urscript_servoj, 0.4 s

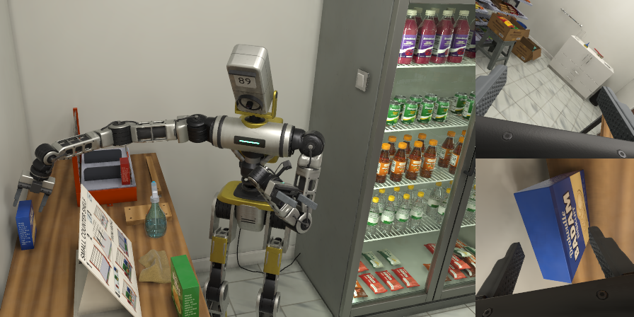R joints 72 73 -68 48 -110 69 123, 449 -716 995, 22 -34 -92, -50 77 -40, 74. L joints 11 0 -41 136 -89 -102 -121, 360 240 1133, 57 82 -6, 77 -50 39, 104. Torso joints 462. Base. Camera 1627 331 1849, -88 -22 -41, -26 97 4
servoj([1.2505, 1.2695, -1.1851, 0.8305, -1.9135, 1.2117, 2.1496]) # right
rq_move(83) # right
servoj([0.1848, -0.0003, -0.7151, 2.3797, -1.5457, -1.7766, -2.1138]) # left
rq_move(15) # left
set_torso([0.462])
set_base([0.000, 0.000, 0.0000])

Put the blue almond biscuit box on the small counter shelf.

servoj([1.1978, 1.1549, -1.1816, 0.6078, -1.8813, 1.0920, 2.0503]) # right
set_base([0.000, 0.000, 0.0001])
